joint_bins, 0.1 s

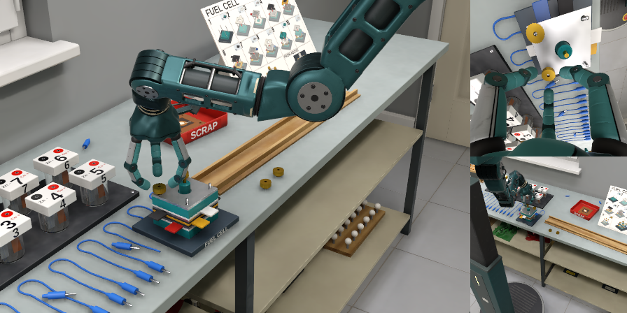R joints -28 25 74 -37 -85 -110, 517 157 117, -1 1 -100, -72 69 2, 40, tips 0 -28 152, 25 14 152, -24 14 152. Torso joints 805. Base. Camera -245 933 744, 53 -70 -48, -80 -60 0

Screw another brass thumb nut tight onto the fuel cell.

133 121 139 149 147 84 69 128 128 128 128 128 128 128 128 128 128 128 128 128
